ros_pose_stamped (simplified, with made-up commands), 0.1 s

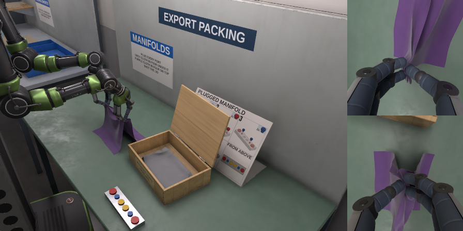R 493 -160 162, 0 0 -100, -91 -40 0, 0, tips 0 -9 145, 12 5 146, -12 6 146. L 454 23 163, 32 -1 -95, -91 -30 -30, 0, tips 0 9 145, 12 -6 146, -12 -4 147. Base. Camera 208 -1238 871, 38 75 -54, 89 -45 1
right_pose: {position: {x: 0.4928, y: -0.1605, z: 0.1619}, orientation: {x: -0.838, y: 0.546, z: 0.002, w: 0.000}}
right_gripper: {position: 0.0000}
right_thumb: {thumb_x: 0.0000, thumb_y: -0.0088, thumb_z: 0.1454}
right_index: {index_x: 0.0115, index_y: 0.0054, index_z: 0.1464}
right_middle: {middle_x: -0.0115, middle_y: 0.0059, middle_z: 0.1462}
left_pose: {position: {x: 0.4544, y: 0.0231, z: 0.1630}, orientation: {x: -0.797, y: 0.583, z: -0.132, w: 0.090}}
left_gripper: {position: 0.0000}
left_thumb: {thumb_x: 0.0000, thumb_y: 0.0093, thumb_z: 0.1447}
left_index: {index_x: 0.0115, index_y: -0.0062, index_z: 0.1464}
left_middle: {middle_x: -0.0115, middle_y: -0.0044, middle_z: 0.1466}
base: {forward: 0.0000, left: 0.0000, turn_left: 0.000}

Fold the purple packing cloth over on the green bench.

right_pose: {position: {x: 0.5240, y: -0.1547, z: 0.2161}, orientation: {x: -0.849, y: 0.528, z: 0.002, w: 0.000}}
right_thumb: {thumb_x: 0.0000, thumb_y: 0.0143, thumb_z: 0.1327}
right_index: {index_x: 0.0115, index_y: -0.0115, index_z: 0.1377}
right_middle: {middle_x: -0.0115, middle_y: -0.0121, middle_z: 0.1375}
left_pose: {position: {x: 0.4837, y: 0.0307, z: 0.2161}, orientation: {x: -0.798, y: 0.551, z: -0.205, w: 0.136}}
left_thumb: {thumb_x: 0.0000, thumb_y: -0.0137, thumb_z: 0.1320}
left_index: {index_x: 0.0115, index_y: 0.0121, index_z: 0.1370}
left_middle: {middle_x: -0.0115, middle_y: 0.0136, middle_z: 0.1363}
